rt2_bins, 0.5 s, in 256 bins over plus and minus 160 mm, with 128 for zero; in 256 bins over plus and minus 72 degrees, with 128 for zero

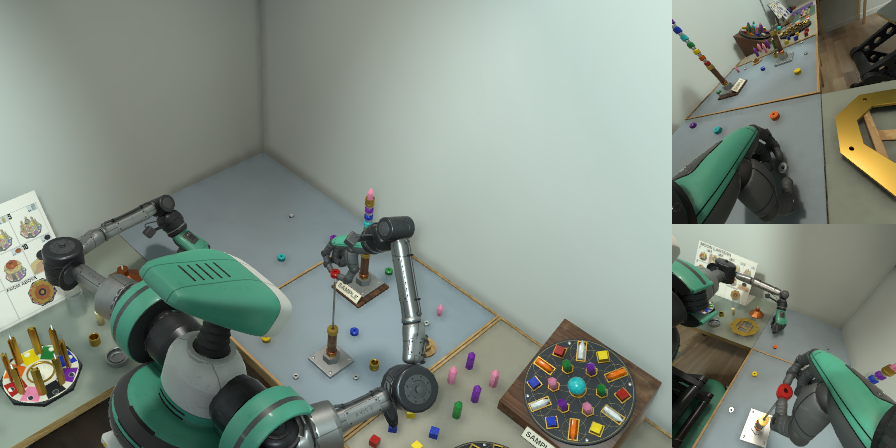R 457 6 1057, -31 2 -95, 9 100 -1, 9, tips 17 29 106, 18 62 108, 6 44 67, -10 41 60, -22 41 54. L 362 472 771, -17 -10 -98, -50 87 0, 15, tips 17 -25 107, 18 -68 108, 7 -43 74, -10 -40 66, -22 -39 60. Base. Camera -414 -885 2257, 54 55 -64, 74 -68 4

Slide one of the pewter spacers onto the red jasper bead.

0 128 128 120 128 128 128 240 128 128 128 128 128 128 128 128 128 128 128 128 128 128 128 132 125 120 128 128 128 224 128 126 127 128 130 127 128 128 128 128 128 128 127 128 127 128 128 128
